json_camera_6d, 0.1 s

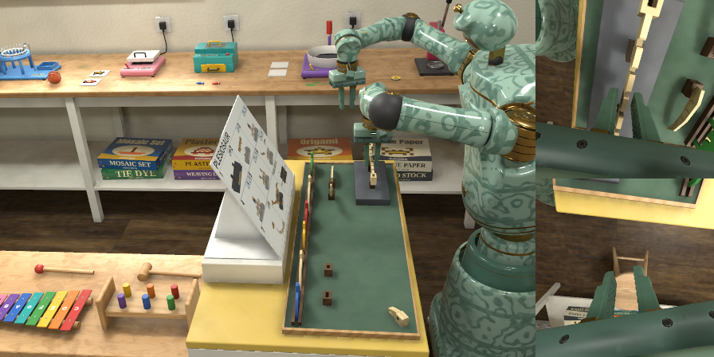R 264 -246 1926, 6 87 49, -97 16 -17, 24. L 316 -51 1757, 5 87 49, -99 -1 11, 18. Base. Camera 927, -5 -87 -49
{"right": {"position": [0.264, -0.246, 1.926], "rotation": [0.224, 0.468, -0.855, -0.973, 0.160, -0.168], "gripper": 0.024}, "left": {"position": [0.316, -0.051, 1.757], "rotation": [-0.104, 0.495, -0.863, -0.993, -0.010, 0.114], "gripper": 0.018}, "base": [0.000, 0.000, 0.000]}

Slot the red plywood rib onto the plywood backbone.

{"right": {"position": [0.264, -0.246, 1.926], "rotation": [0.224, 0.469, -0.854, -0.973, 0.161, -0.167], "gripper": 0.024}, "left": {"position": [0.316, -0.060, 1.752], "rotation": [-0.104, 0.496, -0.862, -0.994, -0.013, 0.113], "gripper": 0.018}, "base": [0.000, 0.000, 0.000]}
